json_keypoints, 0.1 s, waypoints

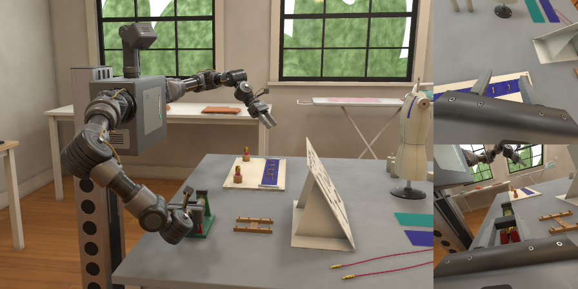R 371 -335 837, -3 100 -3, 100 3 0, 39. L 572 366 976, 66 -24 -71, -34 -94 0, 58. Camera 702 -1612 1326, -19 96 -22, 98 19 -1
{"right": {"points": [374.8, -454.6, 841.2, 342.1, -335.5, 837.1, 400.7, -333.9, 837.0]}, "left": {"points": [492.7, 394.9, 1061.3, 559.3, 329.4, 976.5, 585.7, 402.4, 976.4]}}

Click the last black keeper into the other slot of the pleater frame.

{"right": {"points": [375.0, -454.6, 815.5, 347.6, -335.4, 811.1, 395.2, -334.0, 811.0]}, "left": {"points": [492.9, 395.2, 1061.0, 559.5, 329.7, 976.3, 585.8, 402.8, 976.1]}}
